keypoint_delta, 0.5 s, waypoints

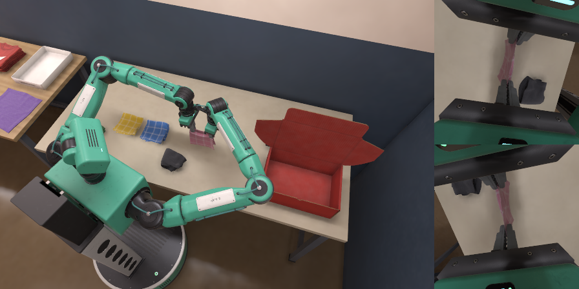R -16 1044 725, -11 99 4, 36 0 93, 3. L -107 1044 761, 12 99 -6, -36 -1 -93, 3. Base. Camera 2019, 1 84 54, 100 -1 0

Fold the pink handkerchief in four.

R507507463499500494499500503 L502507456501499498501500507 B500500500
